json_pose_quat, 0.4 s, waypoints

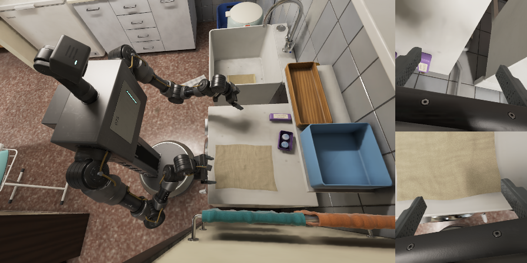R 480 -156 105, 57 8 -82, 15 -99 0, 110. L 619 269 104, 57 8 -82, -14 99 0, 110. Base. Camera 533 -341 1042, -14 39 -91, 99 8 -12
{"right": {"position": [0.480, -0.156, 0.105], "rotation": [0.022, -0.951, -0.069, -0.299], "gripper": 0.110}, "left": {"position": [0.619, 0.269, 0.104], "rotation": [0.300, -0.068, 0.951, 0.020], "gripper": 0.110}, "base": [0.000, 0.000, 0.000]}

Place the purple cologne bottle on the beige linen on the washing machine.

{"right": {"position": [0.478, -0.156, 0.106], "rotation": [0.023, -0.951, -0.069, -0.300]}, "left": {"position": [0.617, 0.269, 0.106], "rotation": [0.300, -0.068, 0.951, 0.021]}, "base": [0.074, -0.003, -0.087]}
